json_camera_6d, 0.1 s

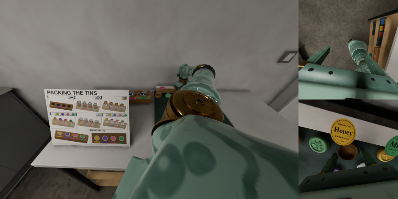R 258 -48 846, -1 77 64, 91 -26 33, 69. L -392 331 -81, 0 78 63, 34 -59 73, 110. Base. Head -70 39. Camera 536, 0 -78 -63
{"right": {"position": [0.258, -0.048, 0.846], "rotation": [-0.415, -0.581, 0.700, 0.910, -0.257, 0.325], "gripper": 0.069}, "left": {"position": [-0.392, 0.331, -0.081], "rotation": [-0.939, -0.216, 0.266, 0.343, -0.592, 0.729], "gripper": 0.110}, "base": [0.000, 0.000, 0.000], "head": [-1.220, 0.681]}

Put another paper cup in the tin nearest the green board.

{"right": {"position": [0.258, -0.044, 0.849], "rotation": [-0.415, -0.582, 0.699, 0.910, -0.258, 0.325], "gripper": 0.069}, "left": {"position": [-0.392, 0.332, -0.081], "rotation": [-0.939, -0.216, 0.266, 0.343, -0.593, 0.729], "gripper": 0.110}, "base": [0.000, 0.000, 0.000], "head": [-1.218, 0.681]}
